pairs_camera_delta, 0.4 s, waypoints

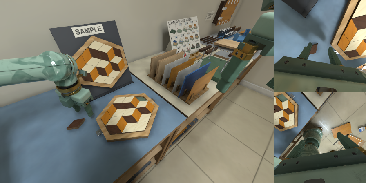R 239 -15 223, 0 73 68, 100 -5 5, 110. L -223 82 441, 0 73 68, 94 24 -26, 55. Base. Camera 420, 0 -73 -68

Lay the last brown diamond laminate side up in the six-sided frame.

R: rotation rx=+0.1 ry=+0.0 rz=-0.1 | L: position x=-38 y=+30 z=-9 rotation rx=-0.5 ry=-0.9 rz=-0.2 | base forward=+0 left=+0 turn_left=+0.0
